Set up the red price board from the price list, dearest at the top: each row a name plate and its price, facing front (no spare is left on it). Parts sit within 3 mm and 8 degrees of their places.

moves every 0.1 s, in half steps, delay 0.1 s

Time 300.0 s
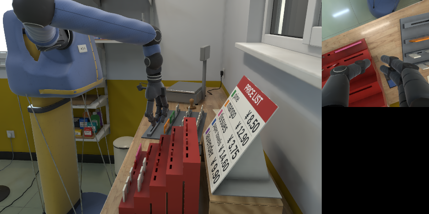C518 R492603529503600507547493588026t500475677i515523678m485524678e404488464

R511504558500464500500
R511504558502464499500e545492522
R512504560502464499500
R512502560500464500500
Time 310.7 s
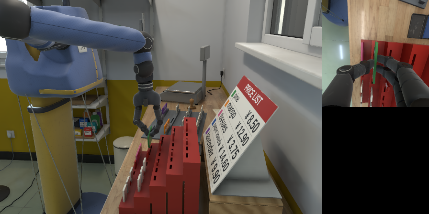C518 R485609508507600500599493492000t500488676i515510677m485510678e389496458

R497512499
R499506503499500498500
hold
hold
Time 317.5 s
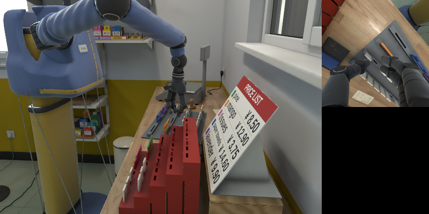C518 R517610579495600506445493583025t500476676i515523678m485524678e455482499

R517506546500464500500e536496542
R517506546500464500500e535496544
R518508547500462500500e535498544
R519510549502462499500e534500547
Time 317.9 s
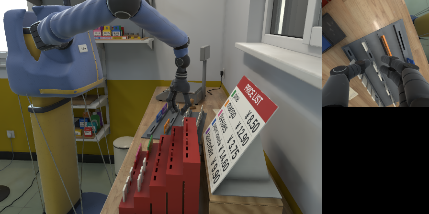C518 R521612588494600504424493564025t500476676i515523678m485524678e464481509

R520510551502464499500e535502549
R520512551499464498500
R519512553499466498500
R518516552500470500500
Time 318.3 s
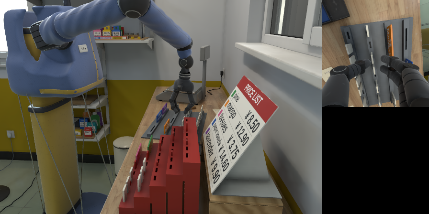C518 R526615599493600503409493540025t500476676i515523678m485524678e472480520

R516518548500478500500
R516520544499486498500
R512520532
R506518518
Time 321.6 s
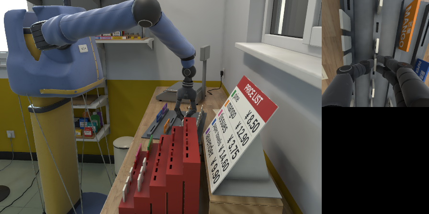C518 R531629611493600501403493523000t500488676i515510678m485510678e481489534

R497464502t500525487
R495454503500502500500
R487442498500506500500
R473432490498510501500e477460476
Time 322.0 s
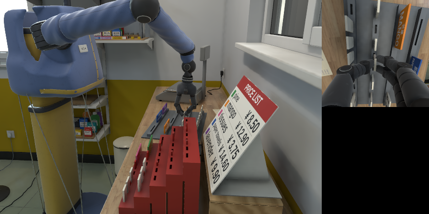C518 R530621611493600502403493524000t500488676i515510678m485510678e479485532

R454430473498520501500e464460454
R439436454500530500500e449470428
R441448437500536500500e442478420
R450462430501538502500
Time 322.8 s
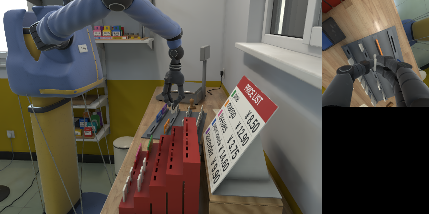C518 R513601586495600505424493565000t500488676i515510678m485510678e458474504

R486478427498536501500e445500444
R487480429500538500500e446502450
R488482431500538500500e444502451
R490484432498536501500
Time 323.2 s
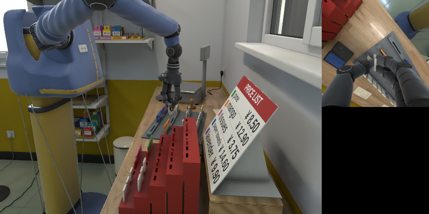C518 R510597570496600506445493583000t500488676i515510678m485510678e445474492

R491484433498536501500
R492482435498538501500
R492484435500538500500
R492486435500538500500e449508465
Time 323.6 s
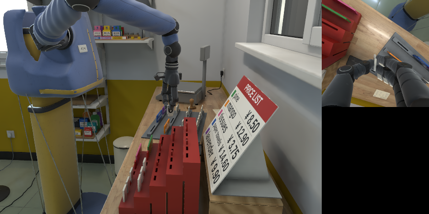C518 R508594554498600507471493595000t500488676i515510678m485510678e433475482

R491486433498538501500
R493484437498536501500
R493486437498536501500
R493488437499538498500
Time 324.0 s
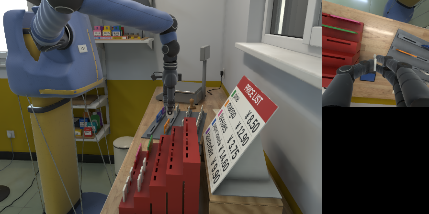C518 R507592540499600508498492600000t500488676i515510678m485510678e423477475

R492488438499538498500e452508472
R489488437498536501500
R491488436498536501500
R492490438498538501500
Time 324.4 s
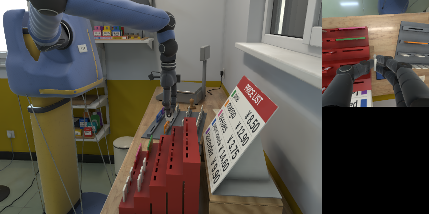C518 R505590525501600507526493596000t500488676i515510678m485510678e413479469

R489490437500538500500
R488490435499538498500e459512482
R488492435497538499500e460508484
R488492435498538501500e466512485
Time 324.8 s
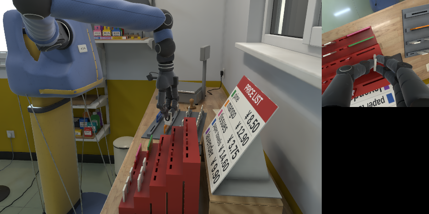C518 R503588510504600507553492585000t500488676i515510678m485510678e403482465

R486496436498536501500e466516485
R485496435498536501500e463516484
R485498435500538500500e464516486
R484498433499538498500e464516486
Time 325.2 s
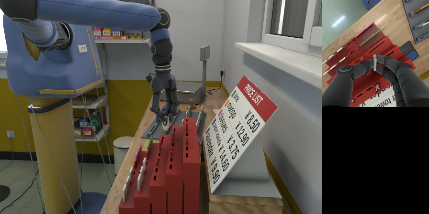C518 R500588495505600506574493567000t500488676i515510678m485510678e395484462

R483502431497536499500e467520487
R485502430498538501500e471516489
R484506428498538501500e474514492
R485506426498538501500
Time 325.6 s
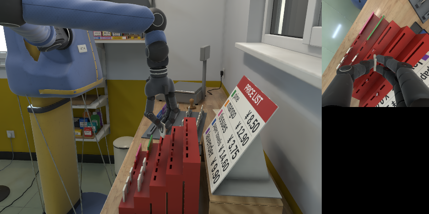C518 R497589479506600504590493543000t500488676i515510678m485510678e388487459

R484508424498536501500
R484508421499536498500
R484512417499538498500
R487514413497538499500e488512495
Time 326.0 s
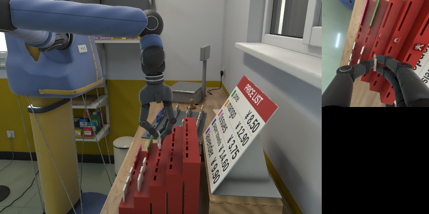C518 R494592462507600503598493516000t500488676i515510678m485510678e382491457

R488516415497534499500e496508498
R489516421497528499500
R489518433497518499500
R492518447
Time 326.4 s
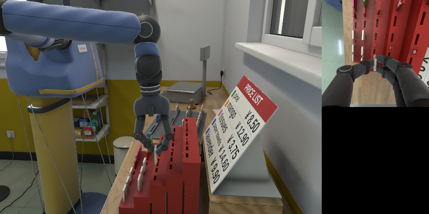C518 R491596443507600501600493493000t500488676i515510678m485510678e379493456

R495520468
R498516485
R499510498
R498504504500500500500
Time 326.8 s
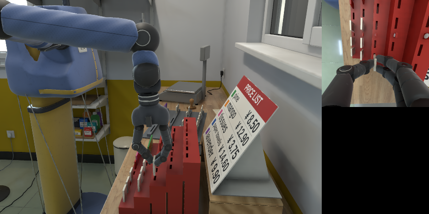C518 R491601436507600500599493492000t500488676i515510678m485510678e379495456

R498500504
hold
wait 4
R499494505
hold
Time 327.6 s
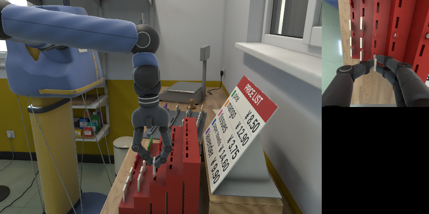C518 R491602436507600500599493492000t500488676i515510678m485510678e380496456

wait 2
R498498504
R500502504
R500506504
R500506504
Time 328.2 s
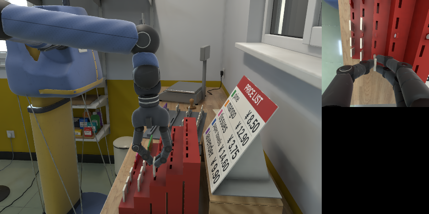C518 R491602437507600500599493492000t500488676i515510678m485510678e380496456

R498506504
R498508504
R498508504
R499508503
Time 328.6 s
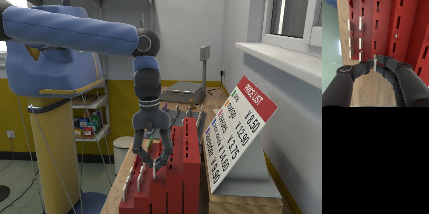C518 R491604437507600500599493492000t500488676i515510678m485510678e380497456

R499508503e508498502
R498506504
R498502504
R498502504
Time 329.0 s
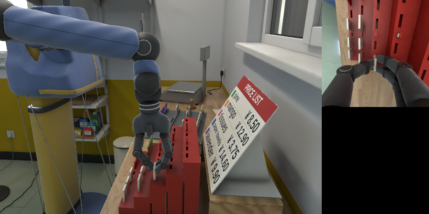C518 R491607437507600500599493492000t500488676i515510678m485510678e381497456

R498502504
hold
hold
R500498504t500514494i500488495m500489495
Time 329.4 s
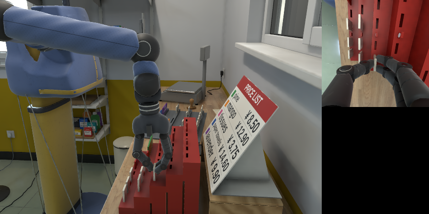C518 R491608437507600500599493492000t500488676i515510678m485510678e381497456

R500496504t500501500i500499500m500499500
R498494504t500499500i500501500m500501500
R498492504t500498500i500502500m500502500
R498486504t500497499i500503499m500503499
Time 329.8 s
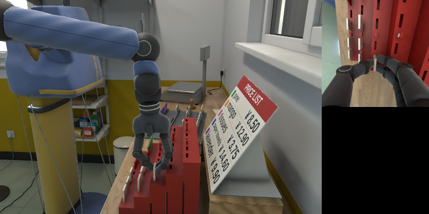C518 R491607437507600500599493492004t500485677i515512678m485511678e381497456

R498478504t500493500i500508500m500508500
R498464508500498500500t500489500i500511500m500511500
R501452518500494500500t500492500
R506452543500484500500t500496500
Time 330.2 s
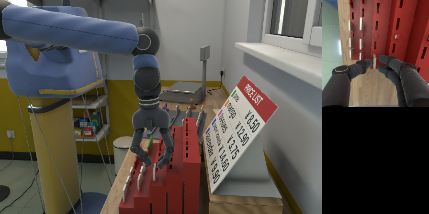C518 R491601438507600500600493494023t500476676i515521678m485521678e379495456

R509458567498474501500
R513462578498466501500e515480505
R513470583500464500500e520480507
R512476581501462502500
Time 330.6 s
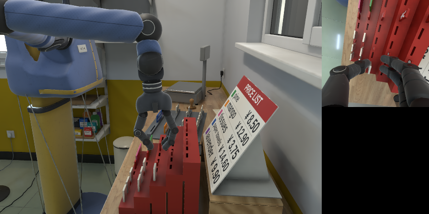C518 R494594451507600501599493514026t500475676i515523678m485523678e380492456

R513480578501462502500
R514484575503462501500
R513490574502462499500
R512492572500462500500e527490507
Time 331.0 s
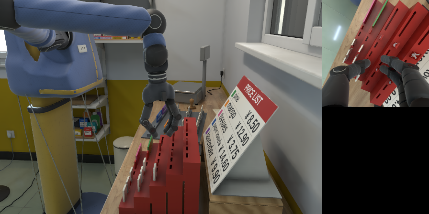C518 R497590468506600503591493541026t500475676i515523678m485523678e384489458

R513494571500462500500e531484510
R515494570501462502500
R513498566503462501500
R515500565502462499500
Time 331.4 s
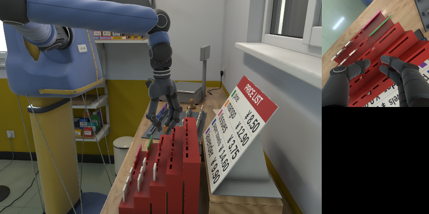C518 R500590482505600504575494565026t500475676i515523678m485523678e390486460

R514504564500464500500
R514502564500462500500e539488515
R514502564502462499500
R514504564502462499500
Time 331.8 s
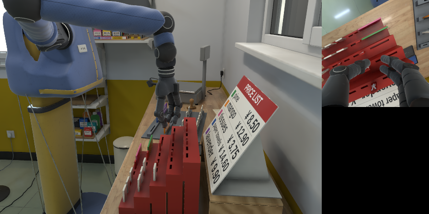C518 R504591496503600506554493584026t500475676i515523678m485523678e398484462

R513508562500462500500
R513508562500464500500
R513508562500464500500e540494516
R511508563502462499500e542492520
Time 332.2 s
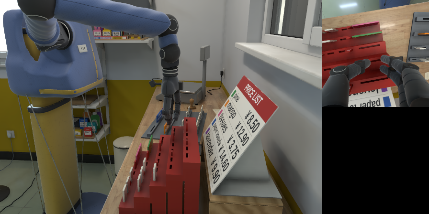C518 R507593509502600506528493596026t500475676i515523678m485523678e406482466

R511508563502462499500e539494519
R511510563500462500500
R508510562500462500500
R508510565502462499500
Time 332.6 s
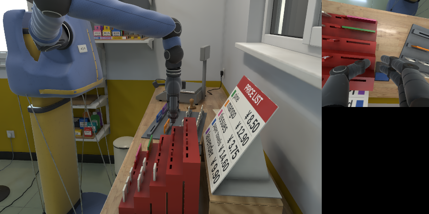C518 R510596522500600507500493600026t500475676i515523678m485523678e415480470

R507510563502462499500
R504510562500464500500e542494524
R503510565500462500500e544492528
R504510567500462500500e544496528
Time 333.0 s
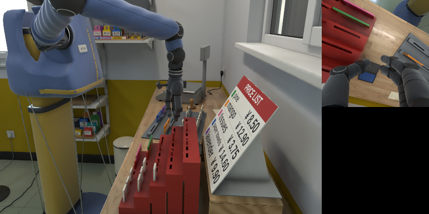C518 R512599535498600506472493596026t500475676i515523678m485523678e425479476

R504512567500462500500e544502528
R507512568502464499500e546500531
R509512567502464499500
R511514567500462500500
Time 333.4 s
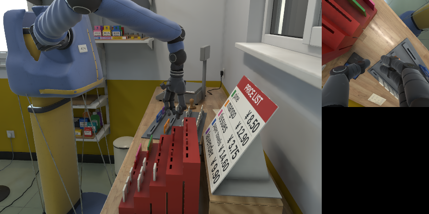C518 R513602549496600506446493584026t500475676i515523678m485523678e435477483

R512516569500462500500
R516518572502462499500
R516518572502462499500e552502546
R517520573500462500500
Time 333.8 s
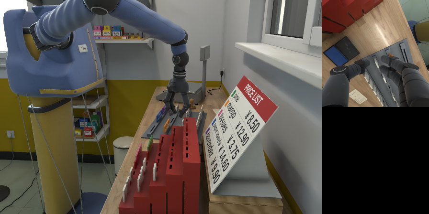C518 R517606564494600505424493565026t500475676i515523678m485523678e446478492

R519520577499462498500
R520524579499464498500
R523526579502464499500
R523526579502466499500e556514565
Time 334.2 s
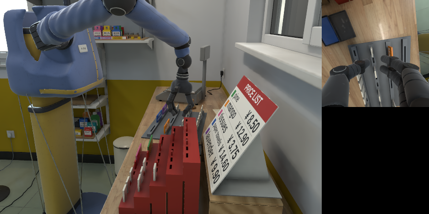C518 R522612580493600503409493541026t500475676i515523678m485523678e459478505

R521528576500470500500e552510567
R519526565499482498500
R516524555501492497500
R509520536
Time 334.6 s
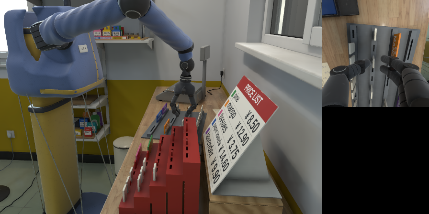C518 R527618595493600501403493524026t500475676i515523678m485523678e471481519

R503520517
R500512507
R500506504
hold
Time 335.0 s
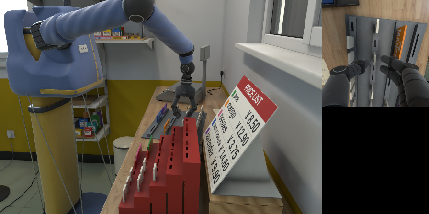C518 R528622599493600502403493523026t500475676i515523678m485523678e474484522

hold
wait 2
R497498502
R496498500
hold
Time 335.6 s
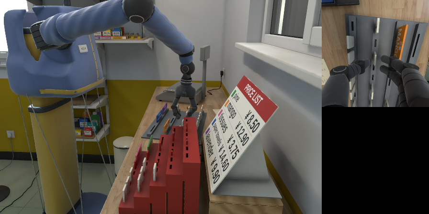C518 R528623599494600502403493523026t500475676i515523678m485523678e474485522

R498498501
R499498503
hold
R499500503t500504500i500496500m500496500
R499510503t500505500i500495500
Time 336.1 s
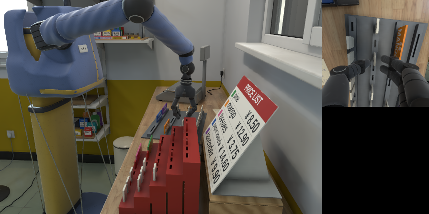C518 R528623598494600502403493523026t500475676i515523678m485523678e474485522

R499520503t500505500m500496500
R499524503t500505500i500495500m500496500
R499522503t500505500i500495500m500496500
R498516504t500505500i500495500m500496500
